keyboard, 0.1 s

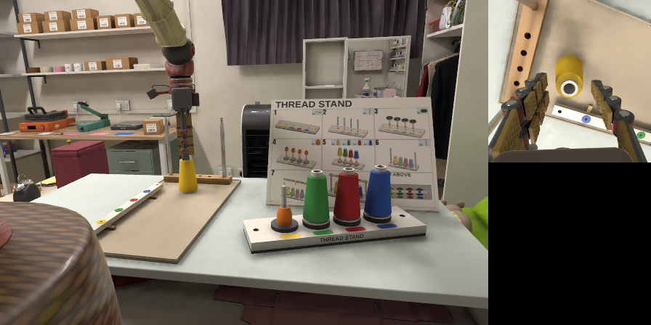R -175 211 971, -1 100 -1, 14 -1 -99, 58. Base. Camera 1142, -1 25 97, 100 3 0

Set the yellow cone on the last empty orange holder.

> f8 s1
